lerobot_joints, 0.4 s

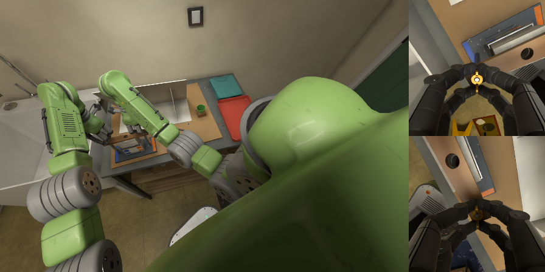R joints -10 14 57 48 105 165 162, 572 -107 163, 0 0 -100, 68 -73 0, 0, tips 18 -7 146, 18 7 146, -18 8 146, -18 -6 147. L joints -16 37 50 15 134 129 -172, 640 38 163, 0 0 -100, -79 -61 0, 0, tips 18 6 146, 18 -7 146, -18 -6 146, -18 8 146. Torso joints 701. Base. Camera 87 -48 734, 39 -37 -84, -68 -73 0
{"right_j1.pos": -10.4, "right_j2.pos": 13.8, "right_j3.pos": 56.5, "right_j4.pos": 48.3, "right_j5.pos": 104.6, "right_j6.pos": 165.3, "right_j7.pos": 162.0, "right_grip.pos": 0, "right_thumb_x.pos": 18.0, "right_thumb_y.pos": -6.8, "right_thumb_z.pos": 145.8, "right_index_x.pos": 18.4, "right_index_y.pos": 6.7, "right_index_z.pos": 146.0, "right_middle_x.pos": -18.4, "right_middle_y.pos": 7.5, "right_middle_z.pos": 146.4, "right_ring_x.pos": -18.4, "right_ring_y.pos": -6.0, "right_ring_z.pos": 146.6, "left_j1.pos": -16.1, "left_j2.pos": 37.5, "left_j3.pos": 50.4, "left_j4.pos": 15.1, "left_j5.pos": 133.7, "left_j6.pos": 128.5, "left_j7.pos": -172.2, "left_grip.pos": 0, "left_thumb_x.pos": 18.4, "left_thumb_y.pos": 6.3, "left_thumb_z.pos": 145.6, "left_index_x.pos": 18.4, "left_index_y.pos": -7.2, "left_index_z.pos": 146.3, "left_middle_x.pos": -18.4, "left_middle_y.pos": -6.0, "left_middle_z.pos": 145.8, "left_ring_x.pos": -18.4, "left_ring_y.pos": 7.5, "left_ring_z.pos": 146.2, "t1.pos": 701.2, "forward.pos": 0.0, "left.pos": 0.0, "turn_left.pos": 0.0}

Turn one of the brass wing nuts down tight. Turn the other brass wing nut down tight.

{"right_j1.pos": -10.4, "right_j2.pos": 14.0, "right_j3.pos": 56.3, "right_j4.pos": 48.4, "right_j5.pos": 104.7, "right_j6.pos": 165.2, "right_j7.pos": 162.0, "right_grip.pos": 6, "right_thumb_x.pos": 18.0, "right_thumb_y.pos": -13.6, "right_thumb_z.pos": 145.7, "right_index_x.pos": 18.4, "right_index_y.pos": 13.3, "right_index_z.pos": 145.9, "right_middle_x.pos": -18.4, "right_middle_y.pos": 14.1, "right_middle_z.pos": 146.4, "right_ring_x.pos": -18.4, "right_ring_y.pos": -13.1, "right_ring_z.pos": 146.4, "left_j1.pos": -16.1, "left_j2.pos": 37.7, "left_j3.pos": 50.2, "left_j4.pos": 15.0, "left_j5.pos": 133.7, "left_j6.pos": 128.6, "left_j7.pos": -172.3, "left_grip.pos": 5, "left_thumb_x.pos": 18.4, "left_thumb_y.pos": 12.8, "left_thumb_z.pos": 145.6, "left_index_x.pos": 18.4, "left_index_y.pos": -13.2, "left_index_z.pos": 146.4, "left_middle_x.pos": -18.4, "left_middle_y.pos": -12.5, "left_middle_z.pos": 146.0, "left_ring_x.pos": -18.4, "left_ring_y.pos": 14.1, "left_ring_z.pos": 146.2, "t1.pos": 701.2, "forward.pos": -0.2, "left.pos": 0.1, "turn_left.pos": 0.0}
